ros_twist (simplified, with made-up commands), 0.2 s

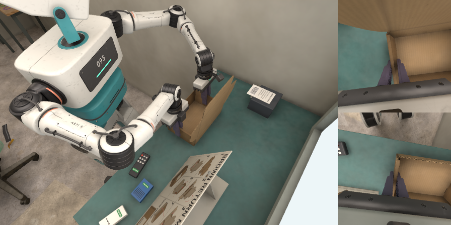R 425 5 36, 11 -5 -99, 32 95 -1, 9. L 498 224 39, 12 -3 -99, -32 -95 -1, 17. Base. Camera 590 -420 826, -25 53 -81, 94 34 -7

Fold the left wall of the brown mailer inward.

right_twist: {linear: {x: 0.000, y: 0.000, z: 0.000}, angular: {x: 0.00, y: 0.00, z: 0.00}}
right_gripper: {position: 0.000}
left_twist: {linear: {x: 0.001, y: -0.002, z: -0.001}, angular: {x: -0.01, y: 0.00, z: 0.00}}
left_gripper: {position: 0.009}
cmd_vel: {linear: {x: 0.000, y: 0.000}, angular: {z: 0.00}}
